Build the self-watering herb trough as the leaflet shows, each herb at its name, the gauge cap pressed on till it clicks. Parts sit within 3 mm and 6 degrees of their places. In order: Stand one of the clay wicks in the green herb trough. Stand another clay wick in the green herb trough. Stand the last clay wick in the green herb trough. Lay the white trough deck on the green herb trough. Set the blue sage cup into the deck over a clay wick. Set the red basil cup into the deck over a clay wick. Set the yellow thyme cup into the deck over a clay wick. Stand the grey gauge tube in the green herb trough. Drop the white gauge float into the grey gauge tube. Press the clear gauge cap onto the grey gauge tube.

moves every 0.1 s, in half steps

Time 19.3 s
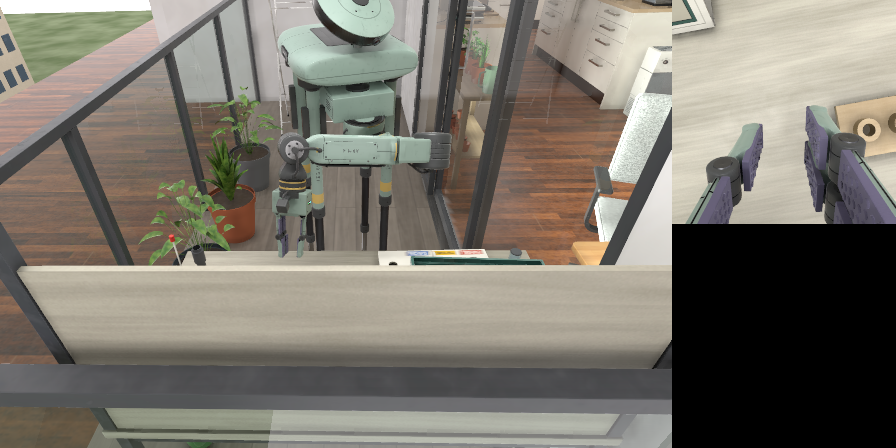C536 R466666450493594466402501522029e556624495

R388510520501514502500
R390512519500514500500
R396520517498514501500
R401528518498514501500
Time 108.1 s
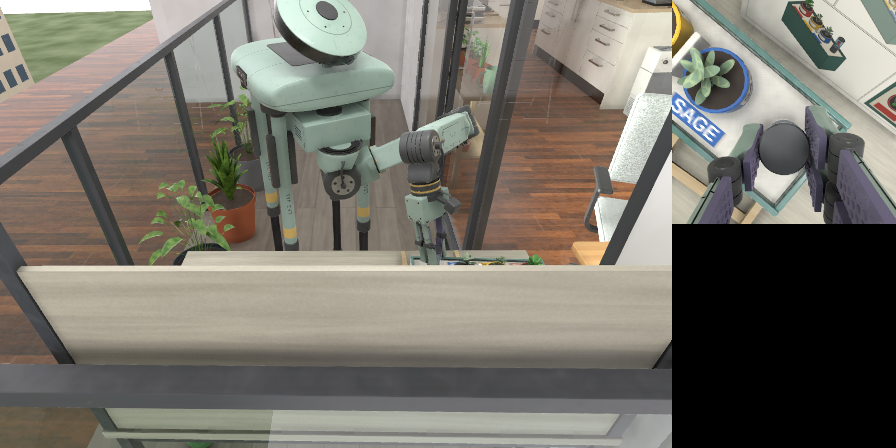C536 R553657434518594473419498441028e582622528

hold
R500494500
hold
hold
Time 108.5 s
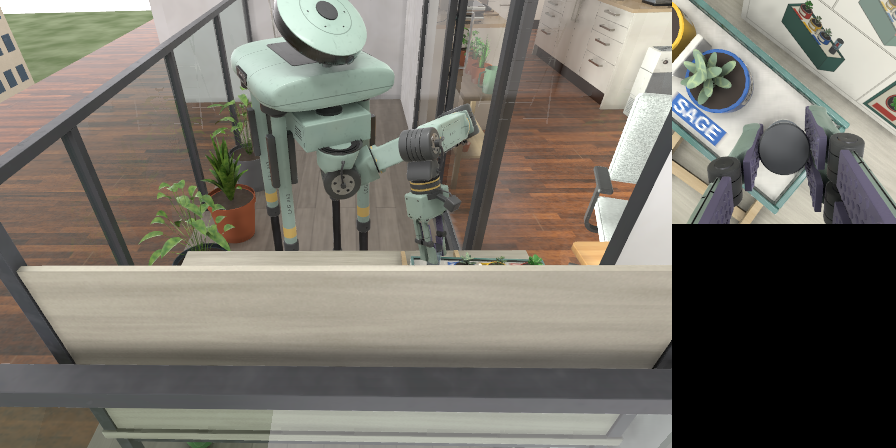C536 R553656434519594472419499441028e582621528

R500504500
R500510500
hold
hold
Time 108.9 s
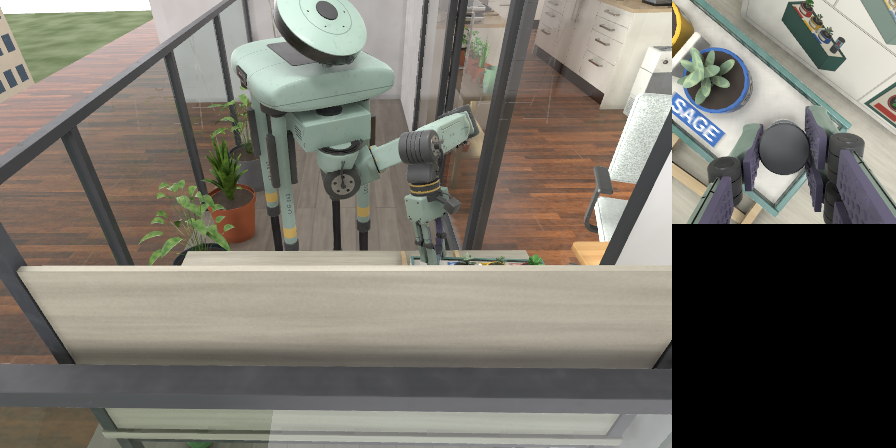C536 R553657434519594472419499441028e582622528

hold
R500500500500500500521
hold
hold
hold
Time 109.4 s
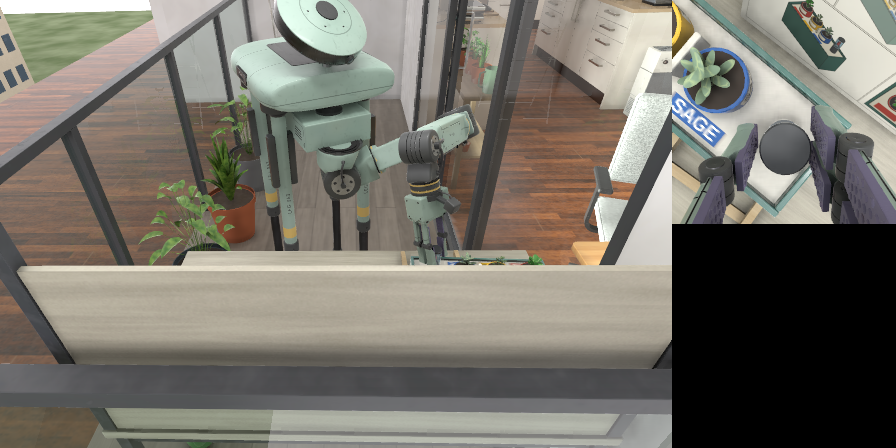C536 R553657434519594472419499441036e582622528

hold
hold
R500484500500500500531
R500454500
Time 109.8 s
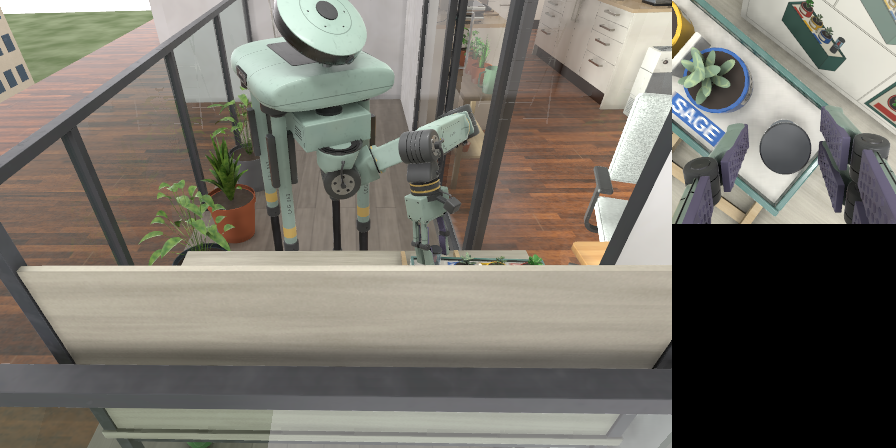C536 R553656434519594472419499441050e582621528

R493430512
R480422531
R474428544
R473442545e489480519
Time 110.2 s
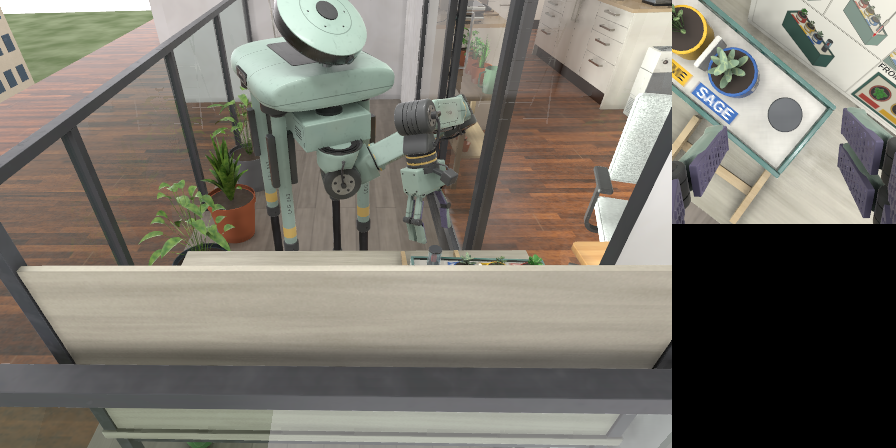C536 R549641439519594472419499441080e579615530

R480462535e495490513
R491484516
R499498503
hold
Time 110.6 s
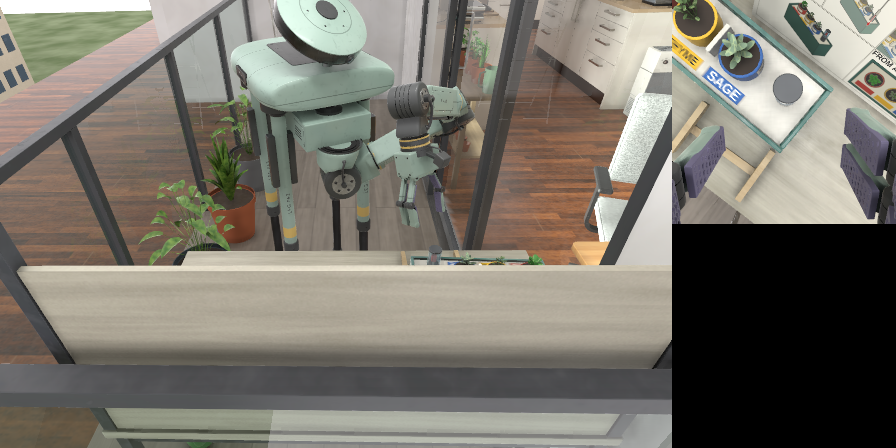C536 R547636443519594472419499441080e578614532

hold
hold
hold
hold
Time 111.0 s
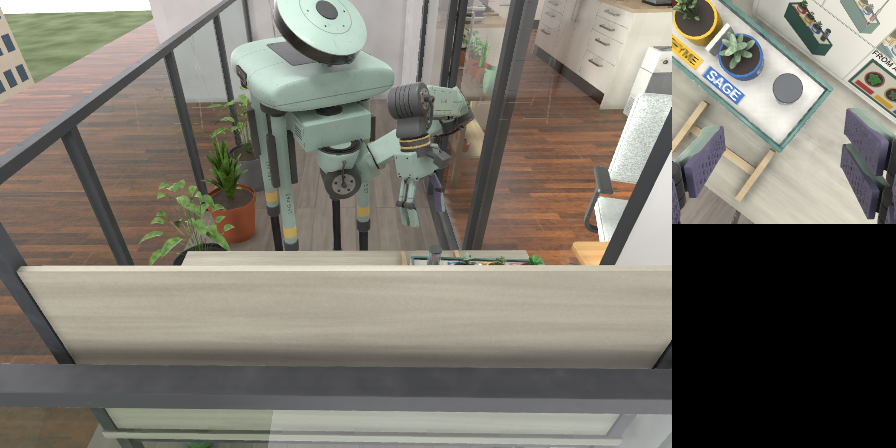C536 R547636443519594472419499441080e578613532

hold
hold
hold
hold
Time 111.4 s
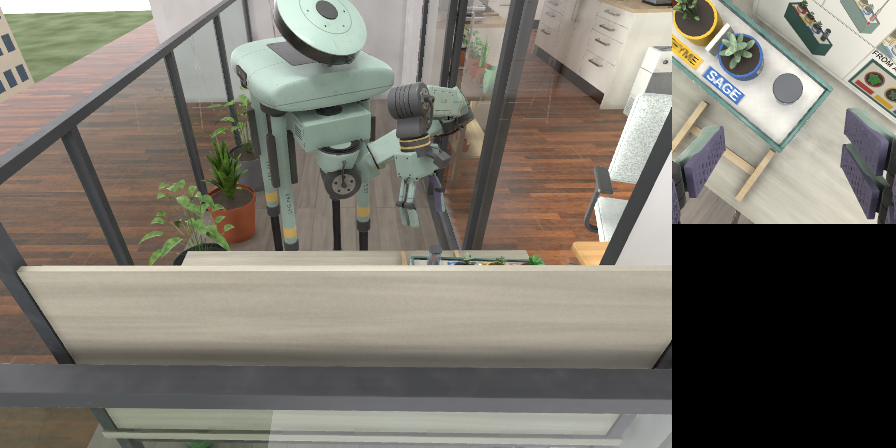C536 R547636443519594472419499441080e578613532

done
